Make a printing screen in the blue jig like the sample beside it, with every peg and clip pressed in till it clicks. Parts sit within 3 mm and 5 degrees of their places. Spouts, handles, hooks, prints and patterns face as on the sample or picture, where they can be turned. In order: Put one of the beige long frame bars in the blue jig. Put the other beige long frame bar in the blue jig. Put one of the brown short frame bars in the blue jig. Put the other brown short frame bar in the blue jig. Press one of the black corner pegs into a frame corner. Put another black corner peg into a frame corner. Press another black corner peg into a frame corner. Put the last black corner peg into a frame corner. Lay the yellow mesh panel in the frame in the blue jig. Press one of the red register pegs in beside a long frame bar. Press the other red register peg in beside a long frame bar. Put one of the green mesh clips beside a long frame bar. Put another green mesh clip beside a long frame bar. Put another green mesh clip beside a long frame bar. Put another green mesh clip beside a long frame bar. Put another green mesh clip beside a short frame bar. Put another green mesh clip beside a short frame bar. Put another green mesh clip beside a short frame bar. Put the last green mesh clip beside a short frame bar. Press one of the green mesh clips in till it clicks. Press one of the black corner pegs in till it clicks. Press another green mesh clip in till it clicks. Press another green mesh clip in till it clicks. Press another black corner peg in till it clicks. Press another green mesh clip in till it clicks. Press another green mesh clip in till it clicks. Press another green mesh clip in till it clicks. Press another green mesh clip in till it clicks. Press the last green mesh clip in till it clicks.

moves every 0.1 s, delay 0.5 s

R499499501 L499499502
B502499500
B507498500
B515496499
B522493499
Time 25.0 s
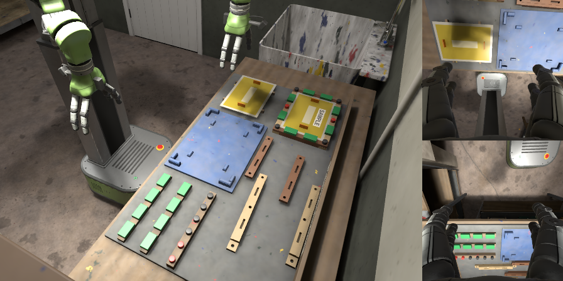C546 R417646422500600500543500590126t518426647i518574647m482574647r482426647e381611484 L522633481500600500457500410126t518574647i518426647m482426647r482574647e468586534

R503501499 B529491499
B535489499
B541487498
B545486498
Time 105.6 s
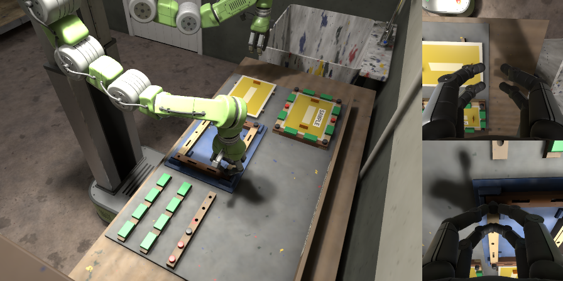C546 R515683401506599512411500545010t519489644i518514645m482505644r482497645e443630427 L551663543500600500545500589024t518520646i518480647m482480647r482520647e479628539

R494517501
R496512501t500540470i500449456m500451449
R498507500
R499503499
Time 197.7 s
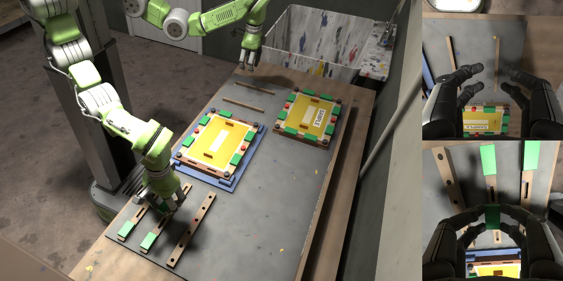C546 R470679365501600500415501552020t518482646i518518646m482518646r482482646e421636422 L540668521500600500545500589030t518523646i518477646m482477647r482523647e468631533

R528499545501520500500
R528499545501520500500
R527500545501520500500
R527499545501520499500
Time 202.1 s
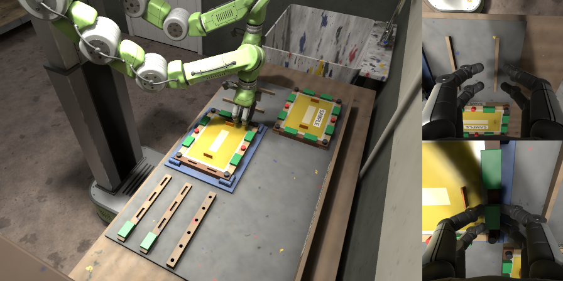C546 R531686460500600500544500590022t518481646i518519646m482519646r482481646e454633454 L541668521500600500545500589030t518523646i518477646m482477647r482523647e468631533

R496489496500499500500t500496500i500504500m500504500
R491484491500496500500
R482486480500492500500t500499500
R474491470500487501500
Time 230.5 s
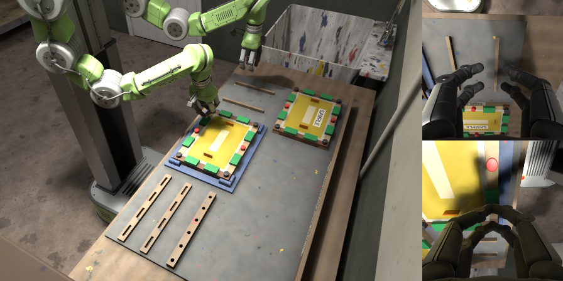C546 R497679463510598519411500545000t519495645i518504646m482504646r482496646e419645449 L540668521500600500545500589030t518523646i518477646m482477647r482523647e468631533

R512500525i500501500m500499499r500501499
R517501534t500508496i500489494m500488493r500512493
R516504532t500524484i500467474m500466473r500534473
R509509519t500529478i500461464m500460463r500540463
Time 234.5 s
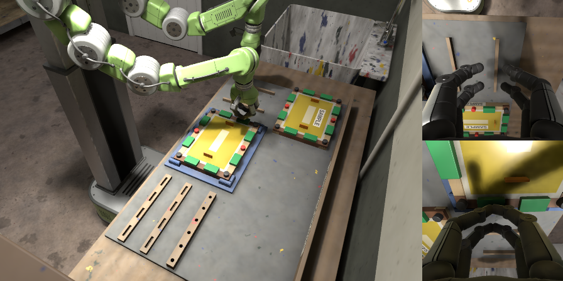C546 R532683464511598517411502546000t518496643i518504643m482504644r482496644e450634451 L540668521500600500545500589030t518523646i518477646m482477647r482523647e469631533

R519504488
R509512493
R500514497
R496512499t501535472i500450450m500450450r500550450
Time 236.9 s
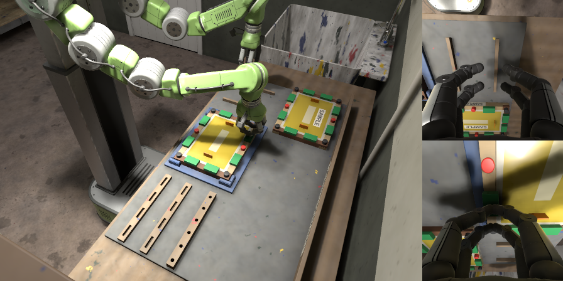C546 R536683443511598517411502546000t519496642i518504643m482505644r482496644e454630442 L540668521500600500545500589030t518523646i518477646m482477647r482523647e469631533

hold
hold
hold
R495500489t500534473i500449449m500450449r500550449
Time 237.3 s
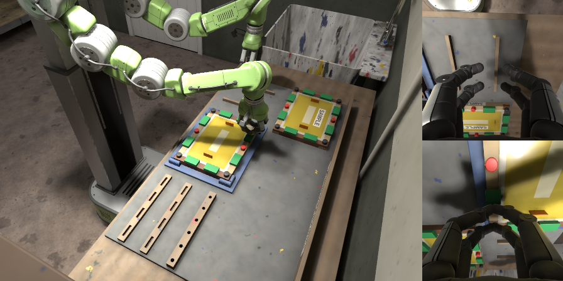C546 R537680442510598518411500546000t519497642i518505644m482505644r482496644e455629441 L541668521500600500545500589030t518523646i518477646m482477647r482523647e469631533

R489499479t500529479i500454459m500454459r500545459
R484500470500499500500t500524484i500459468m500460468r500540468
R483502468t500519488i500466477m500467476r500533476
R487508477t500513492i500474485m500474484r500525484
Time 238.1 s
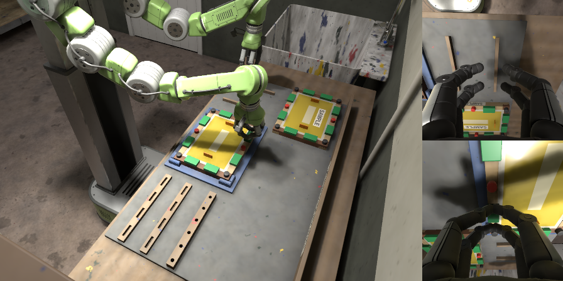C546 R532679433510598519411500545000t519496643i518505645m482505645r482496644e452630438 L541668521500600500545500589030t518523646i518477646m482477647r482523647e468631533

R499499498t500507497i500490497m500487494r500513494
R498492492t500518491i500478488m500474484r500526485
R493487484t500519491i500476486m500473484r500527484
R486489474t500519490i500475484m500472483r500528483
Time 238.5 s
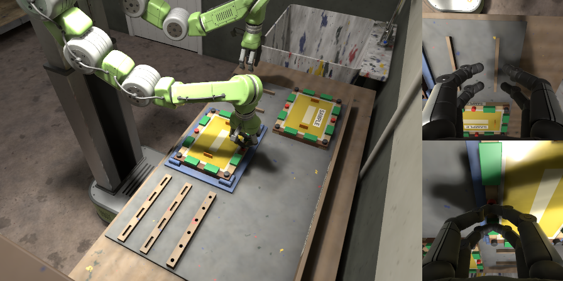C546 R530683429510598519411501545000t519492644i518503644m482506645r482494645e450632436 L540668521500600500545500589030t518523646i518477646m482477647r482523647e468631533

R480497468t500520490i500473483m500471482r500529482
R484506476t500521490i500472482m500470482r500531482
R491513488t500522489i500470481m500468481r500532481
R495517497t500519490i500473483m500471483r500529483
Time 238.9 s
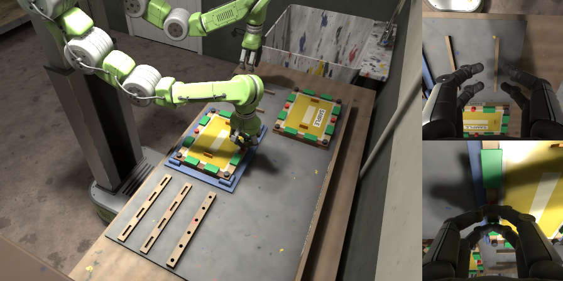C546 R529681427509598519411499545000t519492644i518502644m482505644r482495644e450631435 L541668521500600500545500589030t518523646i518477646m482477647r482523647e469631533

R496516500t500512494i500481490m500480489r500520489
R495520501t500522486i500467477m500466475r500534475
R495522502t500523486i500466476m500464474r500535474
R495520501t500524485i500465475m500463473r500537473
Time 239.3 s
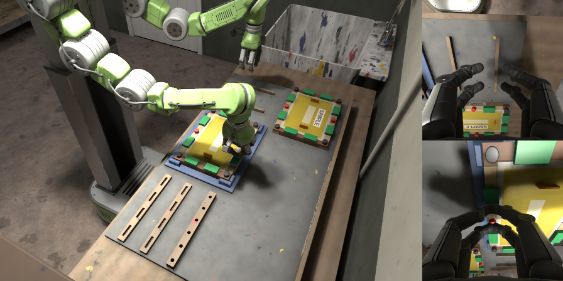C546 R523680417509598519411500545000t519493644i518503645m482505645r482495645e446632431 L540668521500600500545500589030t518523646i518477646m482477647r482523647e468631533

R496517501t500525485i500464474m500462472r500537472
R498508500t500526484i500463473m500461471r500538471
R499498498t500527484i500462472m500460470r500539470
R495491490t500528483i500461471m500459469r500540469
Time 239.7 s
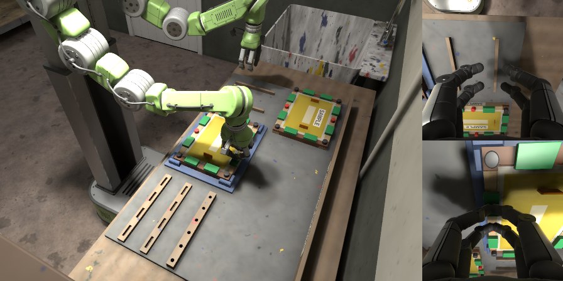C546 R523683416510598517411502545000t519494644i518503644m482505646r482495646e445633431 L540668521500600500545500589030t518523646i518477646m482477647r482523647e468631533

R489486481t500529482i500460469m500458467r500542468
R482489471t500529481i500458467m500457466r500543466
R478497467t500530480i500458466m500457465r500543465
R483506475t500530479i500457464m500456463r500544463
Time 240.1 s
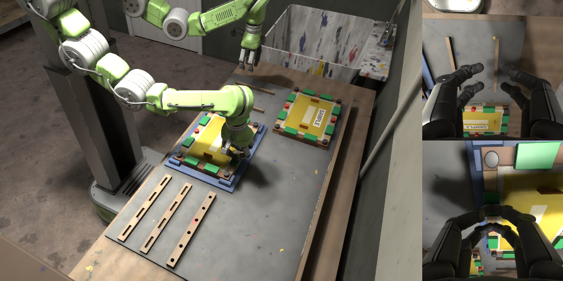C546 R523683416509598517411501545000t518494644i518503644m482505645r482495645e446633431 L540668521500600500545500589030t518523646i518477646m482477647r482523647e469631533

R492512488t500531479i500456463m500455462
R497514497t500531478i500455462m500454461r500545461
R497512501t500529480i500458465m500457464r500543464
R497509501t500523485i500465474m500464473r500536473
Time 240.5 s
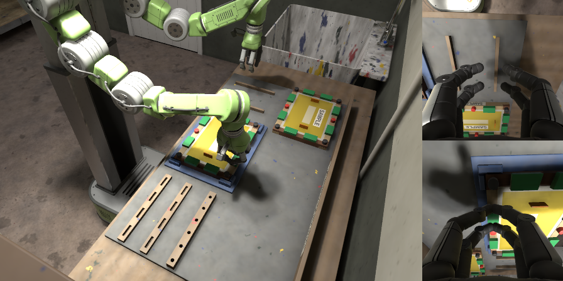C546 R518679406509598519411500545000t519495645i518504645m482505646r482496646e444632428 L541668521500600500545500589030t518523646i518477646m482477647r482523647e468631533

R498504501t500532475i500455459m500454457r500546457
R495496502t500533475i500454458m500453456r500547456
R489488505t500534474i500454457m500452455r500547455
R478488510i500453455m500452454r500548454e483511508
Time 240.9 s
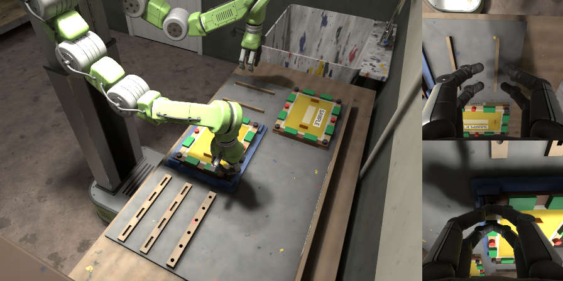C546 R515682401509598519411500545000t519495645i518504645m482504646r482496646e442633425 L540668521500600500545500589030t518523646i518477646m482477647r482523647e468631533

R468497515t500535473i500452454m500451453r500549453
R474507513t500536472i500451452m500450451r500550451
R487512507t500537471i500451451m500450450r500550450
R494517503i500450450m500449449r500550449
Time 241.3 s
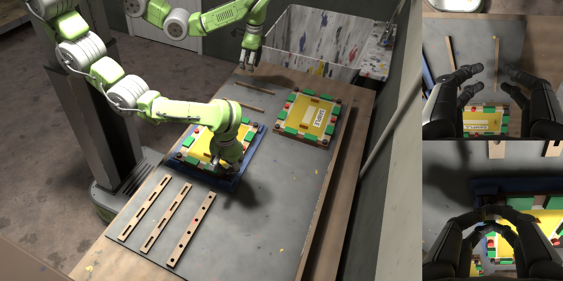C546 R514682401509598518411500545000t519495644i518503645m482504646r482496645e441633426 L541668521500600500545500589030t518523646i518477646m482477647r482523647e469631533

R496517501t499537470i500450449m500449448r500551448
R495520502t499538469i500449448m500448446r500551447
R495521502t499538468i500449447m500448444r500551445
R495520501t500539468i500449446m500448443r500552444
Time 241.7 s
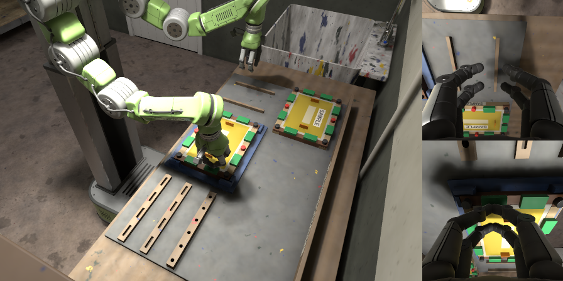C546 R504681406510598518411500545000t519495644i518503645m482504646r482496645e433639430 L540668521500600500545500589030t518523646i518477646m482477647r482523647e468631533

R496516501r500552443
R498507500
R500497499
R500490499
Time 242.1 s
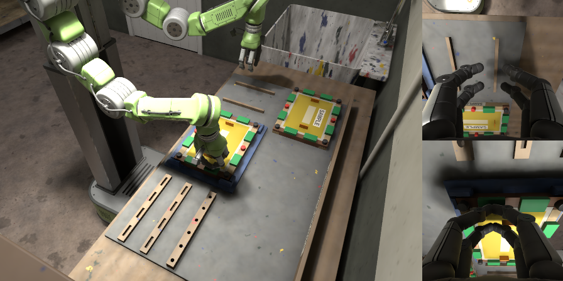C546 R503683407511598517411502545000t519495644i518503644m482504646r482496645e431640431 L540668521500600500545500589030t518523646i518477646m482477647r482523647e469631533

R500486499i500449445
R498489501
hold
hold
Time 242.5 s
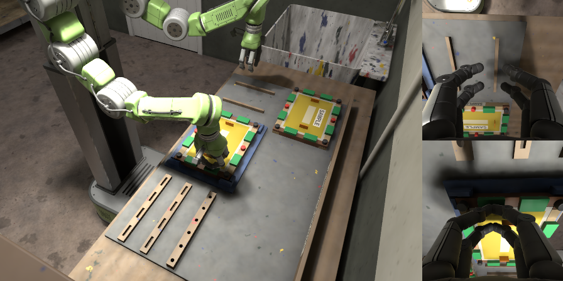C546 R503683407509598517411500545000t519495644i518503644m482504646r482496645e431640431 L540668521500600500545500589030t518523646i518477646m482477647r482523647e469631533

hold
R499496498t499538469i500449446m500448444r500551445
R496492496499500500500t499526481i500461466m500460464r500540465
R488487488497500501500t500498497i500494493m500493492r500506492
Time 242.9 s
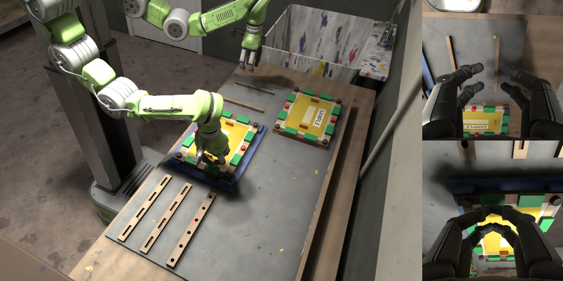C546 R503679406509598519411500545000t519495644i518503645m482504646r482496645e432638430 L540668521500600500545500589030t518523646i518477646m482477647r482523647e468631533

R479483480495500502500t500475502i500525502m500524501r500475501
R472483471493500504500t500474503i500530503m500528502r500471502
R468484466492500505500t500479503
R467485465492500505500i500513501m500513501r500487501
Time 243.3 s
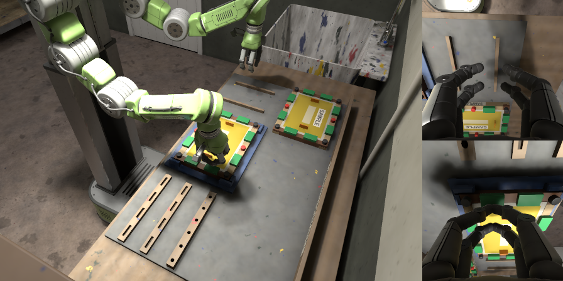C546 R503678406509598519411500545000t518495644i518504645m482504646r482496645e433638430 L541668521500600500545500589030t518523646i518477646m482477647r482523647e469631533

R469486467493500504500t500498500m500504500r500496500
R476489476494500503500t500501500r500499500
R485493485496500502500t500501500r500501500
R492497493498500502500i500499500m500499500
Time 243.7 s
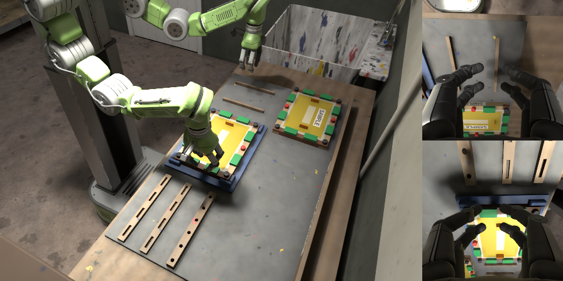C546 R494671396505599511411500545037t518472646i518524647m482525646r482475646e430635429 L540668521500600500545500589030t518523646i518477646m482477647r482523647e468631533

R497498497499500501500
Rr500501500e496485504
Rt500501500m500499500r500501500
hold
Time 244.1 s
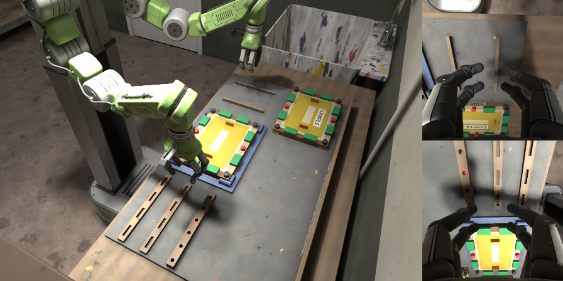C546 R483666383501600501411500545048t518468646i518532647m482532647r482468647e425630428 L540668521500600500545500589030t518523646i518477646m482477647r482523647e469631533

hold
R499499502
hold
hold
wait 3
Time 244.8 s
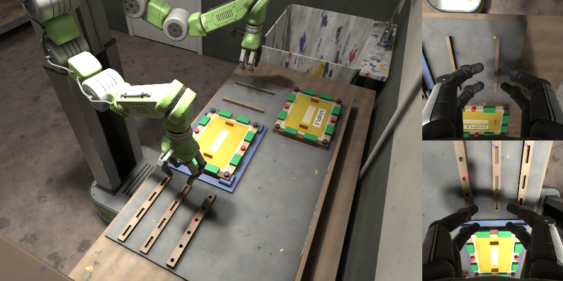C546 R482666382500600500411500545046t518469646i518531647m482531647r482469647e425629427 L540668521500600500545500589030t518523646i518477646m482477647r482523647e469631533

hold
hold
hold
hold
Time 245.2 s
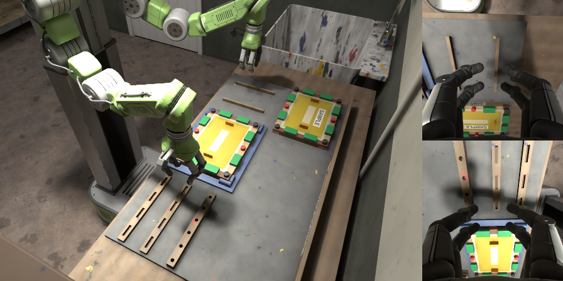C546 R482666382500600500411500545046t518469646i518531647m482531647r482469647e425629428 L540668521500600500545500589030t518523646i518477646m482477647r482523647e469631533

hold
hold
hold
hold
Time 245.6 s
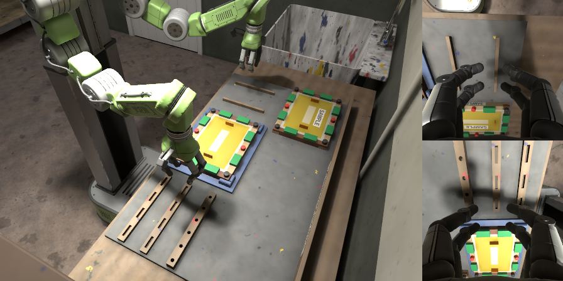C546 R482666382500600500411500545046t518469646i518531647m482531647r482469647e425629428 L540668521500600500545500589030t518523646i518477646m482477647r482523647e469631533

done
